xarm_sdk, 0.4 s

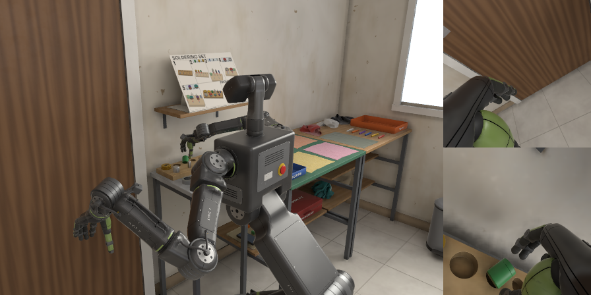R 641 -226 85, 27 -8 -96, 93 -23 28, 52, tips 15 13 124, 23 80 126, 6 80 125, -10 40 66, -21 39 60. L 156 570 124, 0 0 -100, -100 0 0, 96, tips 15 12 123, 21 -106 124, 4 -106 125, -13 -107 122, -28 -104 102. Base. Camera -716 1004 711, 63 -71 -31, -75 -67 0
right.set_servo_cartesian([640.5, -225.6, 85.4, 163.7, 0.4, 75.9])
right.set_gripper_position(457)
right.move_thumb(14.9, 13.5, 124.5)
right.move_index(23.4, 80.3, 125.6)
right.move_middle(6.1, 79.9, 125.4)
right.move_ring(-9.8, 40.3, 66.0)
right.move_little(-21.4, 39.4, 59.9)
left.set_servo_cartesian([156.4, 569.5, 124.1, -180.0, -0.1, -90.0])
left.set_gripper_position(850)
left.move_thumb(15.0, 12.0, 123.1)
left.move_index(21.1, -105.6, 124.2)
left.move_middle(4.0, -106.2, 125.3)
left.move_ring(-12.6, -106.9, 121.5)
left.move_little(-28.1, -104.4, 102.2)
base.move(0.0, 0.0, 0.0)

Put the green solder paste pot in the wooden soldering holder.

right.set_servo_cartesian([642.6, -220.3, 83.7, 164.9, -2.6, 78.2])
right.set_gripper_position(456)
right.move_thumb(15.0, 13.5, 124.5)
right.move_index(23.4, 80.5, 125.6)
right.move_middle(6.1, 80.0, 125.4)
right.move_ring(-10.0, 39.8, 65.6)
right.move_little(-20.8, 39.5, 59.9)
left.set_servo_cartesian([156.3, 569.5, 124.1, -180.0, 0.0, -90.0])
